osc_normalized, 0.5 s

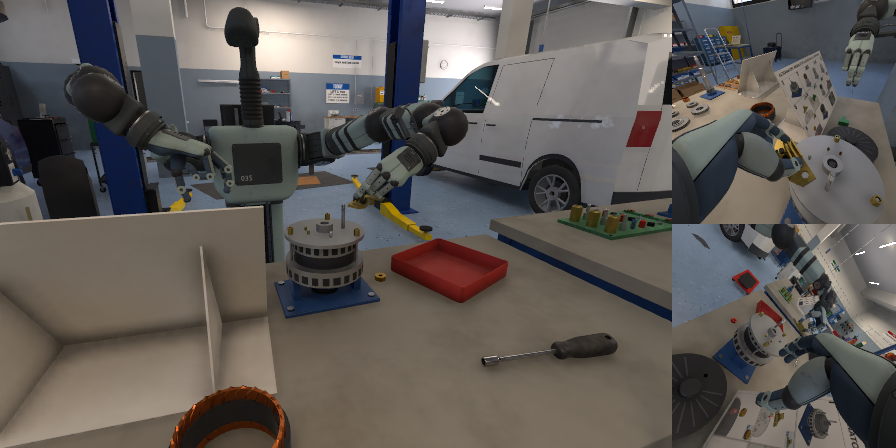R 558 -136 243, 2 21 -98, 9 97 21, 57, tips 13 5 105, 20 75 106, 5 74 106, -8 34 55. L 622 134 236, -46 -54 -71, -76 65 0, 14, tips 11 -21 104, 12 -58 105, 5 -38 53, -9 -36 47. Base. Camera 1184 -106 384, -89 30 -33, 32 95 1

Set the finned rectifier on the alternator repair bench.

[0.003, 0.002, 0.001, 0.000, 0.000, 0.000, -0.41, 0.000, 0.000, 0.000, 0.000, 0.000, 0.000, 0.000, 0.000, 0.000, 0.000, 0.000, 0.000, 0.270, 0.255, -0.257, -0.001, -0.003, 0.550, 1.00, 0.000, 0.000, 0.000, 0.000, 0.000, 0.000, 0.000, 0.000, 0.000, 0.000, 0.000, 0.000, 0.000, 0.000, 0.000]
